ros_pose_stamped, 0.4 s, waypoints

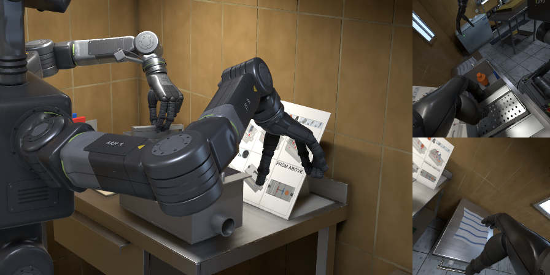R 428 -333 274, 0 0 -100, 100 0 0, 96, tips 15 -12 123, 21 106 124, 4 106 125, -13 107 122, -28 104 102. L 427 233 226, -14 -2 -99, -14 99 -1, 11, tips 15 -30 124, 24 -56 126, 7 -55 125, -10 -43 56, -22 -41 51. Base. Camera -317 -1337 723, 47 83 -29, 87 -49 1
right_pose: {position: {x: 0.4278, y: -0.3333, z: 0.2740}, orientation: {x: -0.707, y: -0.707, z: 0.001, w: 0.001}}
right_gripper: {position: 0.0960}
right_thumb: {thumb_x: 0.0150, thumb_y: -0.0120, thumb_z: 0.1231}
right_index: {index_x: 0.0211, index_y: 0.1056, index_z: 0.1242}
right_middle: {middle_x: 0.0040, middle_y: 0.1063, middle_z: 0.1253}
right_ring: {ring_x: -0.0125, ring_y: 0.1067, ring_z: 0.1216}
right_little: {little_x: -0.0281, little_y: 0.1044, little_z: 0.1022}
left_pose: {position: {x: 0.4274, y: 0.2332, z: 0.2264}, orientation: {x: 0.069, y: -0.995, z: 0.007, w: 0.068}}
left_gripper: {position: 0.0110}
left_thumb: {thumb_x: 0.0150, thumb_y: -0.0296, thumb_z: 0.1242}
left_index: {index_x: 0.0238, index_y: -0.0559, index_z: 0.1256}
left_middle: {middle_x: 0.0070, middle_y: -0.0554, middle_z: 0.1250}
left_ring: {ring_x: -0.0099, ring_y: -0.0428, ring_z: 0.0556}
left_little: {little_x: -0.0219, little_y: -0.0415, little_z: 0.0510}
base: {forward: 0.0000, left: 0.0000, turn_left: 0.000}

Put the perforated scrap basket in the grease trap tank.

right_pose: {position: {x: 0.4277, y: -0.3334, z: 0.2739}, orientation: {x: -0.707, y: -0.707, z: 0.001, w: 0.000}}
right_thumb: {thumb_x: 0.0149, thumb_y: -0.0120, thumb_z: 0.1231}
left_pose: {position: {x: 0.4228, y: 0.2339, z: 0.1973}, orientation: {x: 0.070, y: -0.997, z: 0.000, w: 0.031}}
left_gripper: {position: 0.0000}
left_thumb: {thumb_x: 0.0156, thumb_y: -0.0468, thumb_z: 0.1192}
left_index: {index_x: 0.0220, index_y: -0.0481, index_z: 0.1226}
left_middle: {middle_x: 0.0054, middle_y: -0.0458, middle_z: 0.1204}
left_ring: {ring_x: -0.0102, ring_y: -0.0423, ring_z: 0.0561}
left_little: {little_x: -0.0212, little_y: -0.0406, little_z: 0.0518}
base: {forward: 0.0001, left: -0.0001, turn_left: 0.000}
